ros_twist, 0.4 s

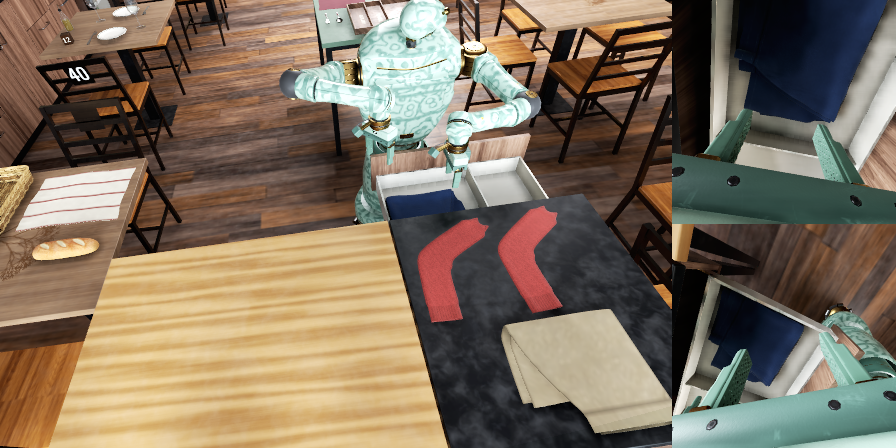R 508 -173 918, 1 0 -100, -77 -64 0, 76. L 554 70 821, 2 0 -100, -100 -1 -2, 68. Base. Camera 1580 -349 1780, -68 0 -74, 10 99 -9

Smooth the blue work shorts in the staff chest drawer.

right_twist: {linear: {x: 0.000, y: 0.000, z: 0.000}, angular: {x: 0.00, y: 0.00, z: 0.00}}
right_gripper: {position: 0.076}
left_twist: {linear: {x: 0.053, y: -0.066, z: -0.109}, angular: {x: 0.01, y: -0.21, z: 0.00}}
left_gripper: {position: 0.056}
cmd_vel: {linear: {x: 0.000, y: 0.000}, angular: {z: 0.000}}
